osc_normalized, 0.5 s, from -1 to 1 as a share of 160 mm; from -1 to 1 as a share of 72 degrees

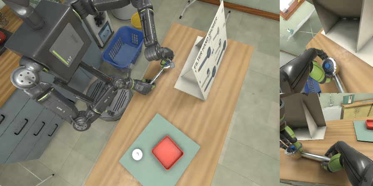R 504 63 16, 20 66 -72, 96 -29 0, 10, tips 16 30 124, 15 64 125, 6 45 63, -10 43 56, -22 42 51. L 545 202 49, 1 -1 -100, -34 -94 1, 62, tips 15 -7 125, 24 -85 125, 6 -84 125, -10 -43 56, -22 -41 51. Base. Camera 630 -249 783, -21 27 -94, 92 38 -9

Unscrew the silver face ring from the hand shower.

[0.000, 0.000, 0.000, 0.000, 0.000, 0.000, 1.00, 0.000, 0.000, 0.000, 0.000, 0.000, 0.000, 0.000, 0.000, 0.000, 0.000, 0.000, 0.000, 0.000, 0.000, 0.000, -0.005, 0.000, 0.001, -0.001, 0.001, 0.075, -0.17, -0.015, 0.232, 0.049, 0.009, -0.117, 0.012, -0.001, -0.118, 0.025, 0.000, 0.000, 0.000, 0.000, 0.000, 0.000, 0.000, 0.000, 0.000]
